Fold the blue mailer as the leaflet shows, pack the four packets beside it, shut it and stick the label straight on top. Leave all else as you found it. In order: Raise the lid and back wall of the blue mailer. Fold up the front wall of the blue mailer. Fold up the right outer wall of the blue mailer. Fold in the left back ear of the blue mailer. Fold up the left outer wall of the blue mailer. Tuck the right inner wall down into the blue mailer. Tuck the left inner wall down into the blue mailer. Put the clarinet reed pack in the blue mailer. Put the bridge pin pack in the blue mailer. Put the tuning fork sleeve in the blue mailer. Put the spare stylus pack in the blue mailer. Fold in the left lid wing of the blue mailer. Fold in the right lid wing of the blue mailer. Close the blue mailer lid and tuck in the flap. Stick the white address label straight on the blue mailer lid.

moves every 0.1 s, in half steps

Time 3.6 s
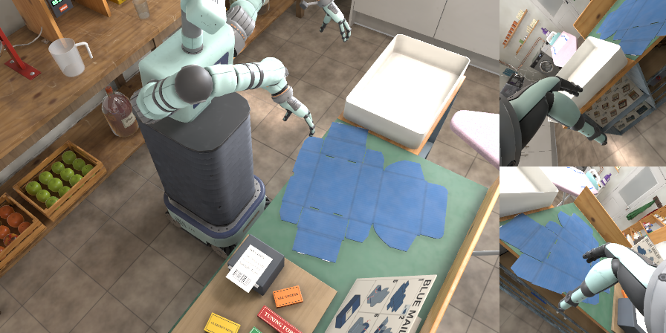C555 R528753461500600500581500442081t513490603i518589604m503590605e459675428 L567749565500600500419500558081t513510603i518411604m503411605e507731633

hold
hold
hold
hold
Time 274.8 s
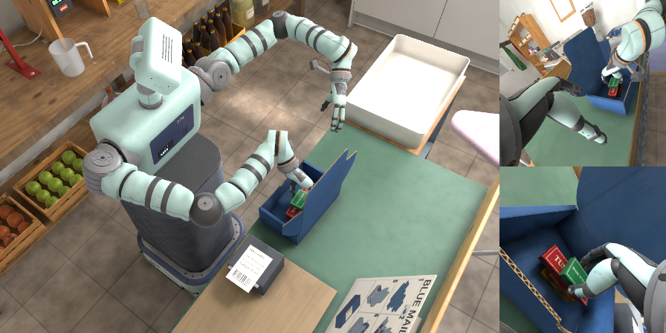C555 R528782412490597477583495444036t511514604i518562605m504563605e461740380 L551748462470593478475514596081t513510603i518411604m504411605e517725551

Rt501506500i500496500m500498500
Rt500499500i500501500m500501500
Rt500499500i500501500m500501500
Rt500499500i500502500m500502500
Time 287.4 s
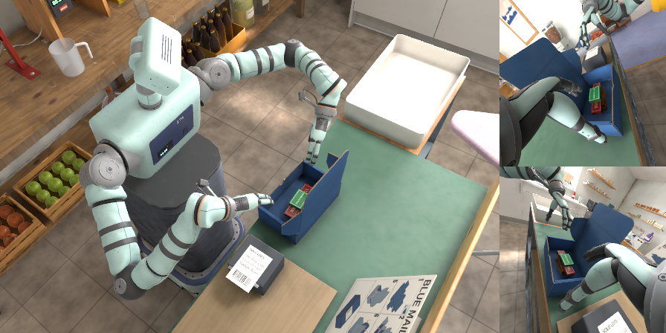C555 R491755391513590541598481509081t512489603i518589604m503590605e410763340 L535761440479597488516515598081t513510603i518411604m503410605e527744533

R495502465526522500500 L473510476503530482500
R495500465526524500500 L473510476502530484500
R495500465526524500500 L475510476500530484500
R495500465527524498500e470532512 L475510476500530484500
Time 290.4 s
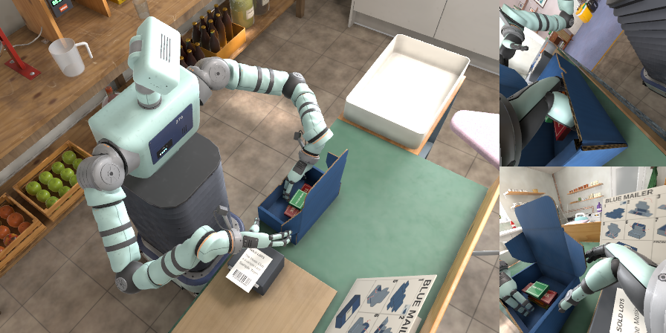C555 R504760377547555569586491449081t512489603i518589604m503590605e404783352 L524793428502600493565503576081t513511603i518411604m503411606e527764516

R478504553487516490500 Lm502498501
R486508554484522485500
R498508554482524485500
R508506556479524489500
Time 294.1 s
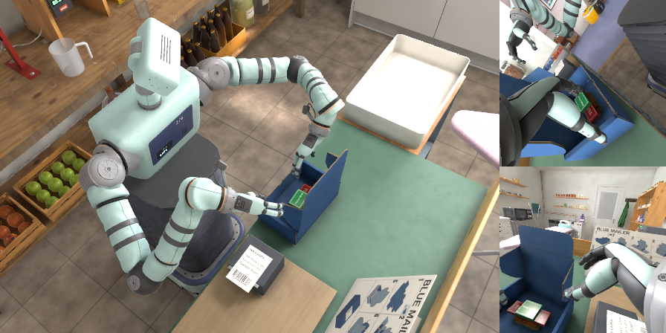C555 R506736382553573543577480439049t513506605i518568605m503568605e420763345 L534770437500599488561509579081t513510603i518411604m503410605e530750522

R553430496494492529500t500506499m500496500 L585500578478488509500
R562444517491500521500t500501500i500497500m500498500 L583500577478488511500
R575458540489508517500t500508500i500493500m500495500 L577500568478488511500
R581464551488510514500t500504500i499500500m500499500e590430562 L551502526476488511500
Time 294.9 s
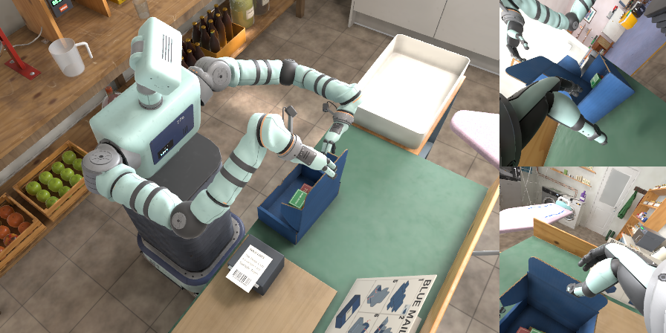C555 R539718397532591528576492436038t513514605i518565605m503565605e453724365 L551776444490590457547542578081t513510603i518411604m503410605e522762533

L493526493498500500500
R496500501 L494520497
R496500497 L496516499
R498500500500500500500 L498510500
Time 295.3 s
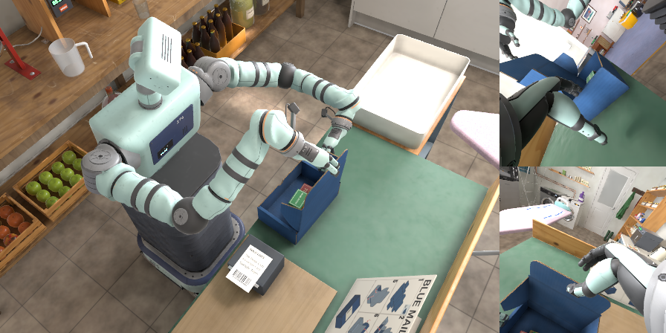C555 R539718398534590527575491435039t513514605i518565605m503566605e455723367 L551781444490590457547542578081t513510603i518410603m503409605e521766532

hold
hold
Li500502501m500502501
Li501503501m500503501
hold
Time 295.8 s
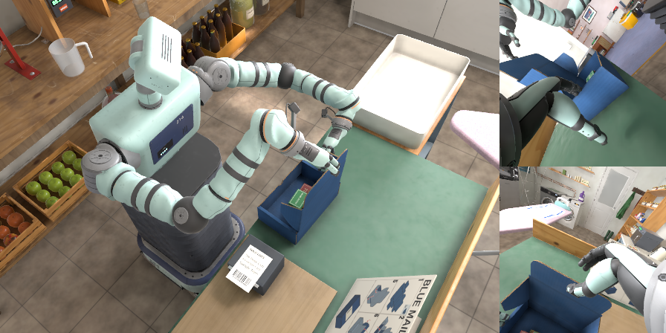C555 R540719398533590527575491435039t513514605i518565605m503566605e455723367 L551781444490589456547543577081t513510603i518409603m503408605e521766532

Li501504501m500504501
R494498499 Li500504501
hold
Li500504501m500504501
Li500504501
Li500506502m500504501
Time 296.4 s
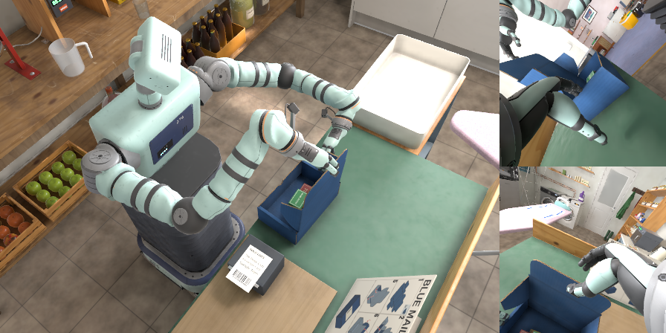C555 R539719398534590527575491435039t513514605i518565605m503566605e455723367 L551781444490589456547543577081t513510603i518411604m504409605e521766532

R498506500 Li500507502
R498522500503498505500 Li500509503m500505501
R498534500505498505500 Li500509503
R498538500 Li500510503
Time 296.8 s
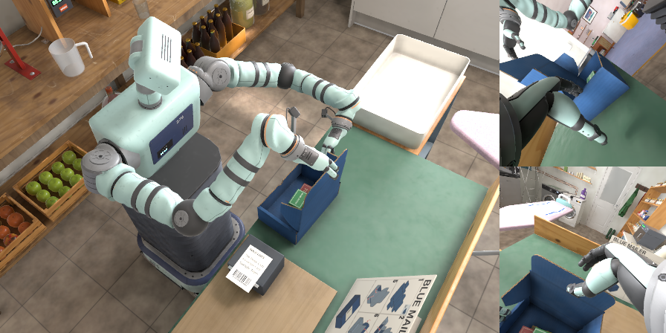C555 R539723398531590529576494435039t513514605i518565605m503566605e454726367 L551781444490589456547543577081t513510603i517413605m503410605e521766532

R498528502 Li500510502
hold
Lm500503500
hold
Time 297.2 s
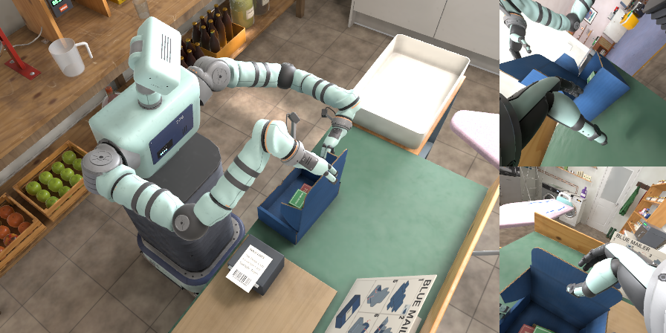C555 R539727398531590529576495435039t513514605i518565605m503566605e454729366 L551780444490589456547544577081t513510603i517415605m503412605e521766532

Li501509502
Li501510502m500502500
hold
Li501511502m500501500
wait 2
Rt500505500i500495500m500495500
Lm500500501
Rt500505500m500495500
Rt500505500i500495500m500495500 Lm500499500
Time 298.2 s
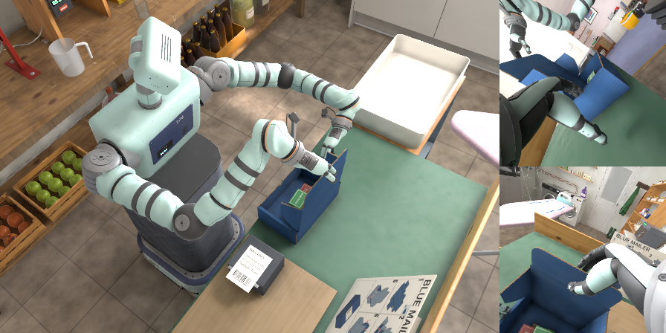C555 R539727398531590529576495435030t513518605i518560605m503561605e454729366 L551780444490589456546544577081t513510603i518415605m503411606e521766532

Rt500505500m500495500
Rt500505500i500496500m500495500
Rt500505500i500495500m500495500
Rt500505500m500495500
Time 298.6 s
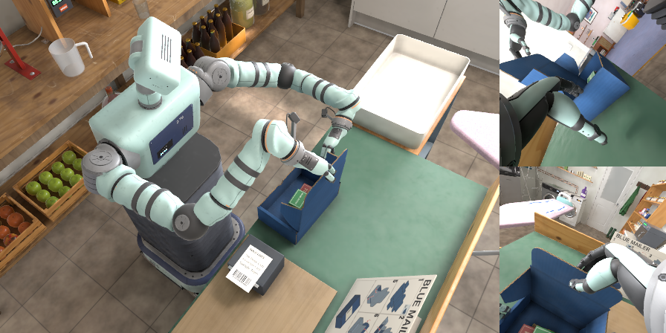C555 R539727398531590529576495435019t513523605i518556605m503555605e454729366 L551780444490589456546544577081t513510603i518414605m503411605e521766532

Rt500505500i500495500m500495500
Rt499505500i500495500m500495500
Rt499505500i500495500m500495500
R498498500t500505500i500495500m500495500
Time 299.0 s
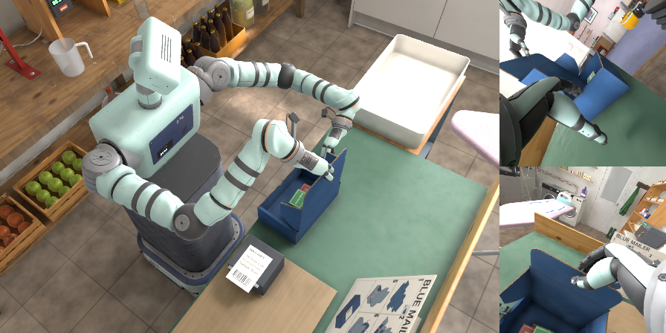C555 R539727398531590529576495435007t513529605i518550605m503549605e454729366 L551780444490589456546544577081t513510603i518414605m503411605e521766532

Rt500506500i500495500m500495500
Rt500506500i500495500m500495500
Ri500495500m500497500
Rt501513494i500492496m501496497
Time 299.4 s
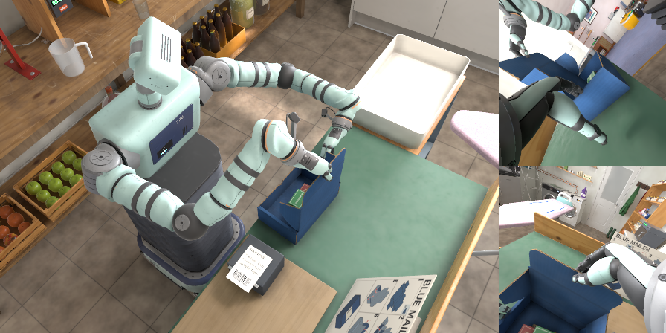C555 R539727398531590529576495435000t513533606i518546606m503545606e454729366 L551780444490589456546544577081t513510603i518415605m503411605e521766532

Rt503525487i499485492m501492495
Rt505533480i498480488m501489493
Rt505531482 Li501512502
Rm500488494
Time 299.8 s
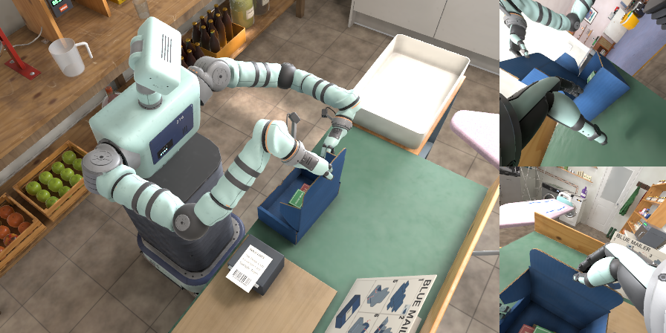C555 R539728399531590529576495435000t513535604i517544605m506545605e454729366 L551780444490589456546544577081t513510603i518414605m503411605e521766532

hold
Rt504530482
hold
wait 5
R480498515491500491500
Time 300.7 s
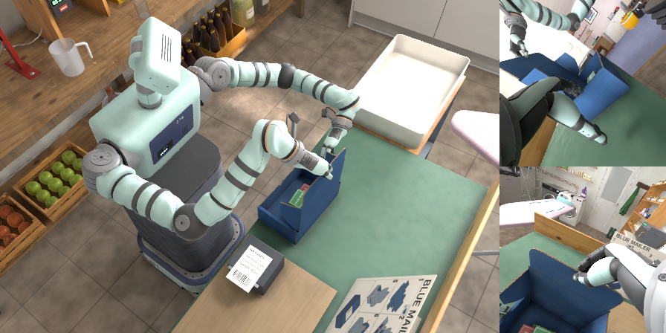C555 R539728398531590529576495435000t513535604i518544605m505545605e454729366 L551780444490589456546544577081t513510603i518415605m503411605e521766532

R463500529483500481500
R466502525480500475500
R477506517478500472500
R482510513478500474500
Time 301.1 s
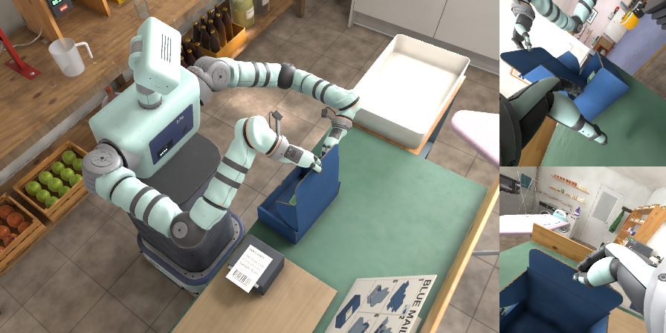C555 R534728403548587515573471438000t514536604i518545605m505545605e452734362 L551780444490589456546544577081t513510603i518415605m503411605e521766532

R484514512476500474500
R489520508476500474500
R491524507478500474500t503528484i498478488m499488493
R495532503478500474500
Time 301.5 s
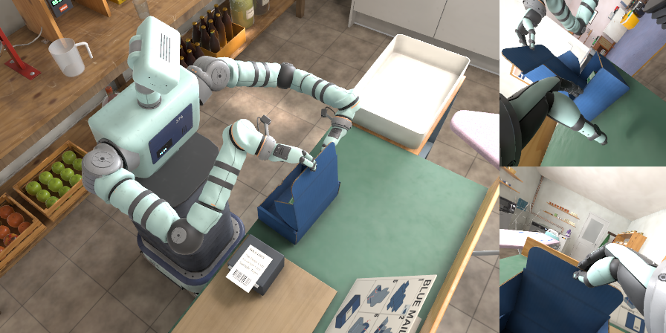C555 R531730405565576500564446445000t515538603i518547606m506545606e450739360 L551780444490589456546543577081t513510603i517415605m503411605e521766531

R500540500476500474500t502528483m498488493
R506546499476500474500 L500506500
R511550496477500476500t500523486
R514556490477500476500e486522488
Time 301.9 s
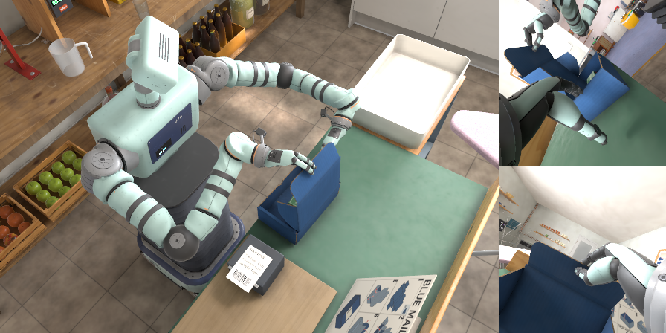C555 R530734406580558488549424458000t518545600i518553607m500551607e447745358 L550780444490589456546543577081t513510603i517415605m503411605e521766531

R516560488479500479500e487520490
R512540490488500488500 Li502511502
R505516497t503526484i498475488
hold
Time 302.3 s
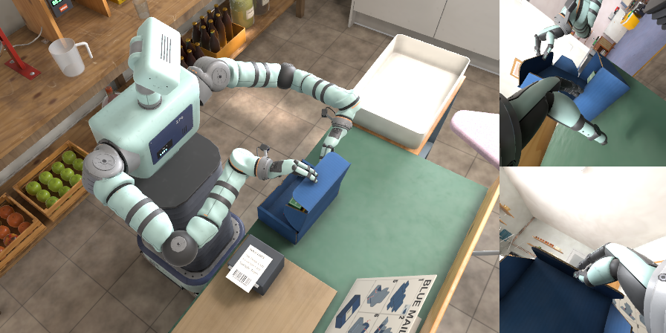C555 R533741404587547482539414467000t515539603i518549606m499553608e445747357 L551780444490589456546544577081t513510603i518415605m503411605e521766532

Rt503528482i498477489
hold
Rt501510495i499495498m501498499
Rt498482502i499500500m500499500
Rt497476503i500499500
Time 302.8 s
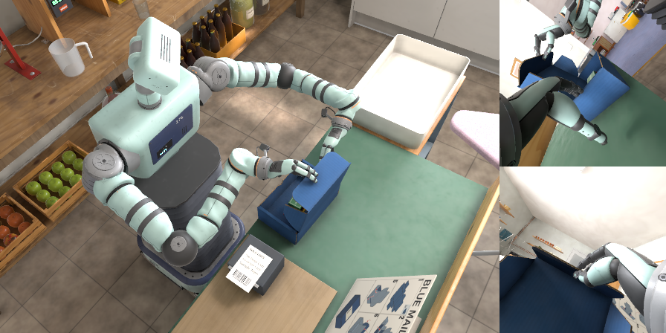C555 R532741404586547482540414467003t515537603i518551607m499554608e445748357 L551780444490589456546544577081t513510603i518415605m503411605e521766532

Rt495466503m500499500
Rt495471501
Rt496477499
Rt497482496
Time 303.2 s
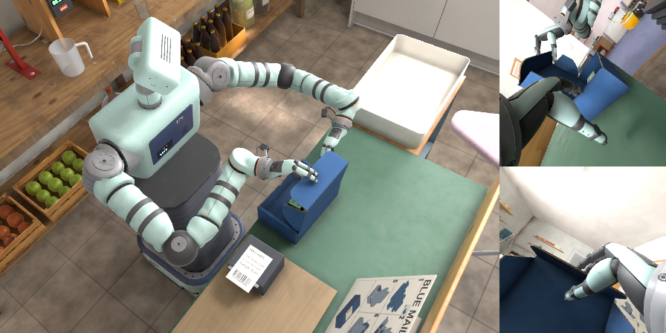C555 R533741404586548482540415466039t509501606i518551607m499554608e445748357 L551780444490589456546544577081t513510603i518415605m503411605e521766532

Ri500499500
Rt499493498m500499500
hold
Rm500499500
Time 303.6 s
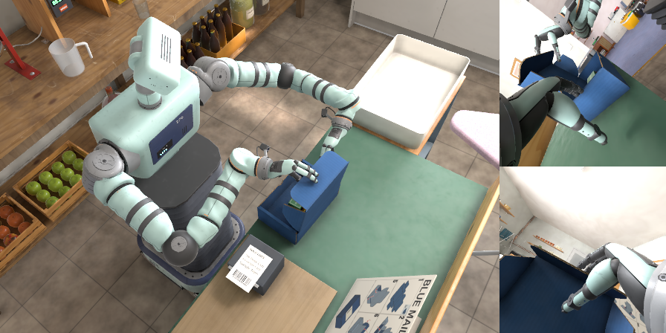C555 R533741404586548482540415466051t507489603i518551607m499555609e445748357 L551780444490589456546544577081t513510603i518415605m503411605e521766532

Rm500499500
hold
R500504498m500499500
R498514502i500499500
R493526505m500499500
R495532505
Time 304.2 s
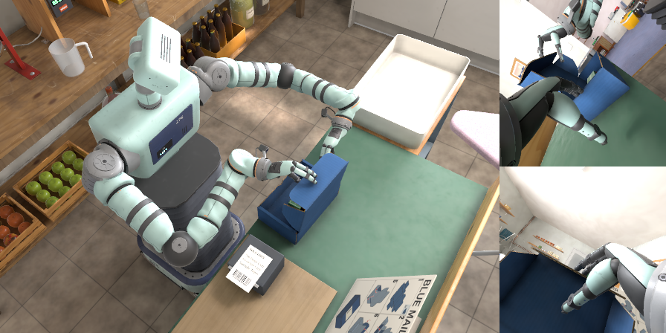C555 R531744405586547482540415466053t507489603i519552608m498559610e445750357 L551780444490589456546544577081t513510603i518415605m503411605e521766532

R500536500i500499500
R505536495m501496499e496510499
R507534493m501495499e496506499
R505524495m501496499e498506500
